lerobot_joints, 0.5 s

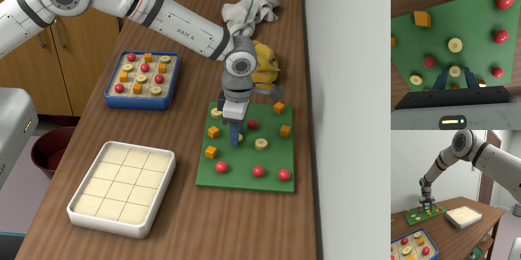R joints -9 51 73 0 56 17, 713 106 34, -1 -1 -100, -13 -99 1, 41. Torso joints 494. Base. Camera 756 -776 840, -12 74 -67, 99 13 -3
{"j1.pos": -9.3, "j2.pos": 51.3, "j3.pos": 73.0, "j4.pos": -0.3, "j5.pos": 56.2, "j6.pos": 16.9, "grip.pos": 37, "t1.pos": 493.5, "forward.pos": 0.0, "left.pos": 0.0, "turn_left.pos": 0.0}

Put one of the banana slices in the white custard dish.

{"j1.pos": -9.3, "j2.pos": 51.8, "j3.pos": 72.9, "j4.pos": -0.3, "j5.pos": 55.8, "j6.pos": 16.9, "grip.pos": 32, "t1.pos": 493.5, "forward.pos": 0.1, "left.pos": 0.0, "turn_left.pos": 0.0}
